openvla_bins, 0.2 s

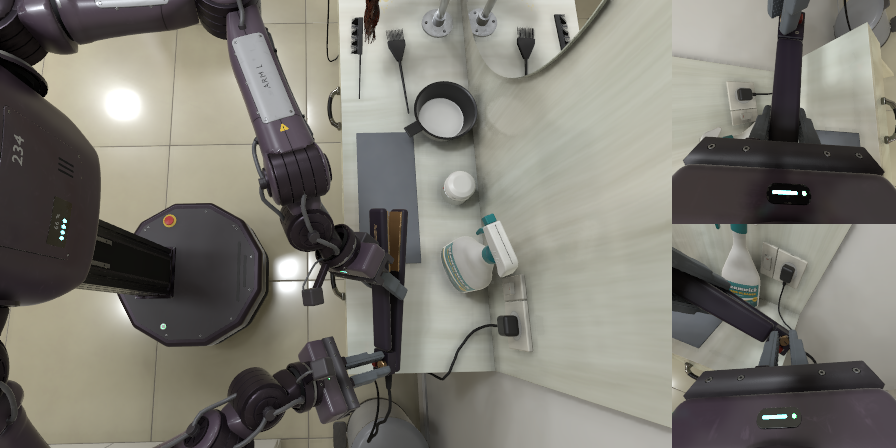R 69 229 705, 85 -5 53, 36 78 -51, 14. L 91 111 733, 64 54 54, -63 -3 77, 34. Camera 925, 0 -21 -98

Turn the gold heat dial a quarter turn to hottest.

128 128 128 152 130 147 28 128 128 128 128 128 128 0
